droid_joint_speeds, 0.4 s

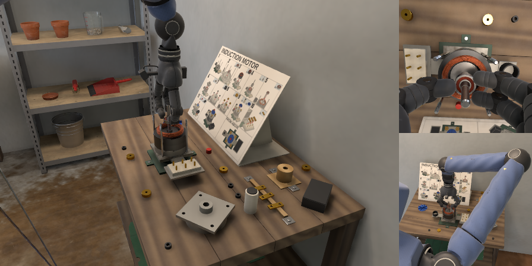R joints 121 24 -117 115 -66 23 83, 661 -55 141, -5 0 -100, -8 100 0, 21, tips 0 -24 159, 15 19 160, -15 20 161. Torso joints 624. Base. Camera 481 -881 542, 28 84 -47, 95 -31 0

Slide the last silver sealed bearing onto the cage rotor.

[-0.04, 0.00, -0.01, 0.00, 0.01, -0.04, 0.00, 0.96, 0.000, 0.000, 0.000, 0.000, 0.000, 0.000, 0.000, 0.000, 0.000, 0.000, 0.000, 0.000, 0.000]
